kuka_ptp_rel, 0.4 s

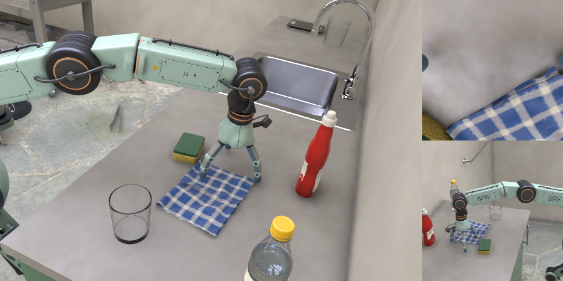R joints -27 56 33 0 83 93, 581 328 928, -5 7 -100, 41 -91 -8, 141, tips 0 -78 146, 69 40 146, -68 39 147. Torso joints 218. Camera 759 -344 1469, -28 78 -56, 91 40 11

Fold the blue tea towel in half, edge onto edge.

PTP_REL {A1 -0.20, A2 -0.31, A3 -1.29, A4 -0.03, A5 1.59, A6 0.21}
GRIP(139.6)
SET_index({index_x -1.0, index_y 0.0, index_z 0.0})
